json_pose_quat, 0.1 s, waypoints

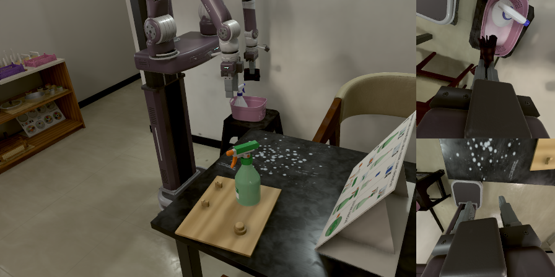R 400 -212 1004, -1 0 -100, 25 -97 0, 56. L 112 492 817, 0 1 -100, -19 98 1, 8. Base. Camera 1034 -1226 1488, -53 69 -49, 82 56 -10
{"right": {"position": [0.400, -0.212, 1.004], "rotation": [0.002, 0.992, 0.127, -0.004], "gripper": 0.056}, "left": {"position": [0.112, 0.492, 0.817], "rotation": [0.000, -0.094, 0.996, 0.003], "gripper": 0.008}, "base": [0.000, 0.000, 0.000]}

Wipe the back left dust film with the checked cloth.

{"right": {"position": [0.401, -0.213, 1.003], "rotation": [0.000, 0.992, 0.127, -0.005]}, "left": {"position": [0.113, 0.490, 0.818], "rotation": [0.000, -0.095, 0.996, 0.001], "gripper": 0.006}, "base": [0.015, -0.044, 0.000]}
